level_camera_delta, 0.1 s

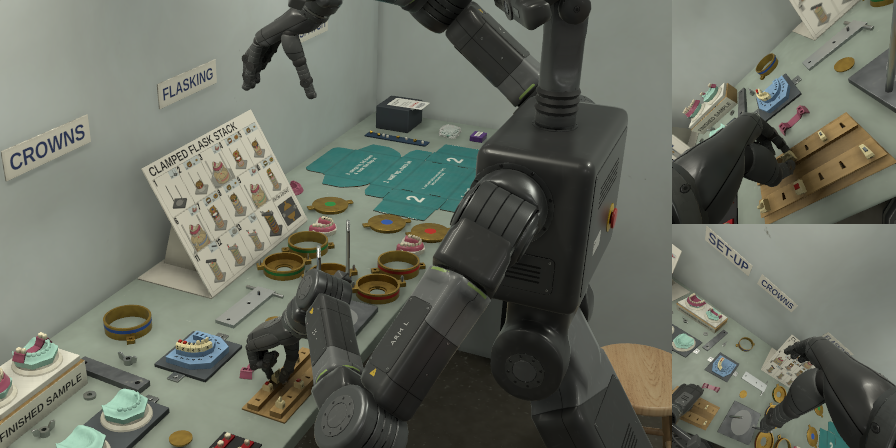R -94 434 1429, 0 100 0, -90 0 45, 96, tips 15 -12 123, 21 106 124, 4 106 125, -13 107 122, -28 104 102. L -105 916 1309, 0 100 0, 89 0 -46, 3, tips 15 -33 124, 16 -58 125, 7 -44 72, -10 -40 63, -21 -39 57. Base. Camera 944, 0 43 90, 100 0 0

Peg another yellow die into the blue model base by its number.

L500500500500500500497t501489496i502511496m500500498r500500498l500500498 B500500500
